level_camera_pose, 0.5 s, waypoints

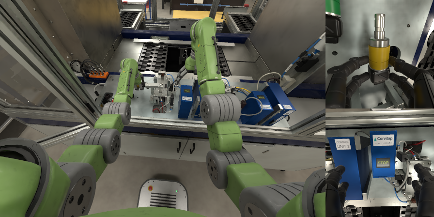R 154 459 508, 0 100 0, -100 0 9, 126, tips 18 -74 147, 18 74 147, -18 74 147, -18 -74 147. L -170 646 681, 7 92 38, -2 -38 92, 32, tips 18 22 146, 18 -27 147, -18 -27 146, -18 27 146. Camera 705, 0 82 58, 100 0 0
R538615377500600500400500509126t500500500i500500500m500500500r500500500 L458662420507592538498462592032t500500500i500500500m500500500r500500500

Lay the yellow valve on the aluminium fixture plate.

L458669420507592539498461592019t500499500i500503499m500503500r500497500
